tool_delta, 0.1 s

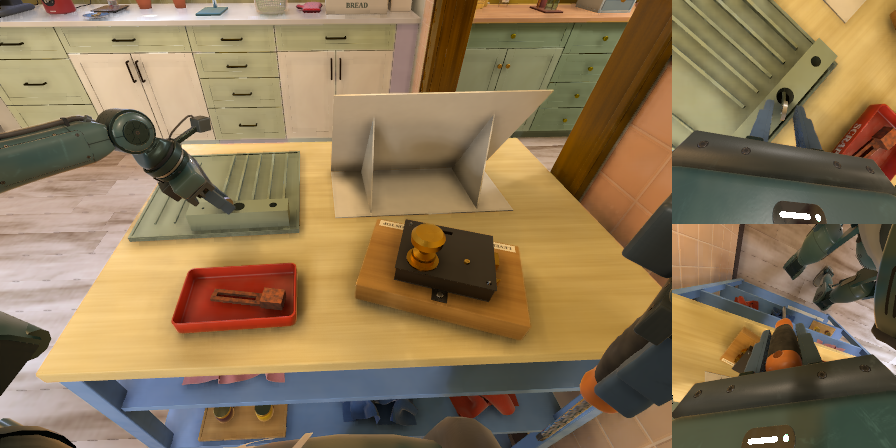R 189 204 89, 1 100 -1, -80 0 -60, 33. L -221 395 503, 41 86 29, 56 1 -83, 29. Base. Head 19 42. Camera 469, 0 67 74, 100 0 0

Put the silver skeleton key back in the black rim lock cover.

R500500500500500500467 L500500502 B500500500 E499500
